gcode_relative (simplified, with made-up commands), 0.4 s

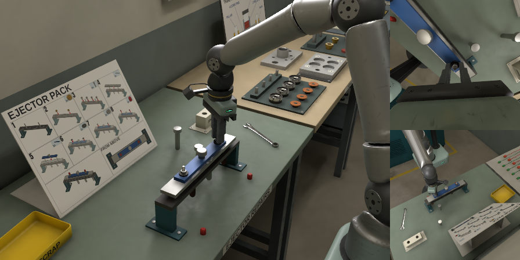R 515 -132 140, 0 0 -100, 82 -58 0, 20. Camera 11 841 795, 44 -74 -50, -86 -52 1

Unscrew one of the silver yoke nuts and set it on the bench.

G91 G1 X0.2 Y-0.2 Z0.6 A0.0 B-0.1 C-45.0 S20.2
